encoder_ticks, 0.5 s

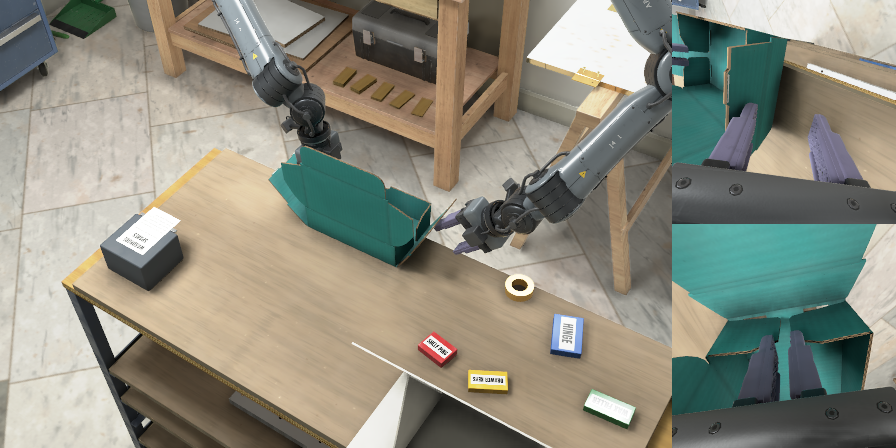R joints 35 36 -89 95 -44 -38 35, 294 -105 83, 3 18 -98, -100 -3 -4, 15. L joints 3 50 -49 88 -43 6 92, 279 195 95, 2 -69 -72, -2 72 -69, 52. Torso joints 756. Base. Camera 1332 778 1380, -53 -45 -72, -59 80 -6
2447,2455,1039,3130,1542,1617,2449,15,2087,2617,1496,3045,1561,2113,3096,52,756,0,0,2048

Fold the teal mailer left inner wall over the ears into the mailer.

2444,2450,1035,3115,1551,1620,2441,17,2109,2581,1466,3139,1570,1961,3175,52,755,0,0,2048
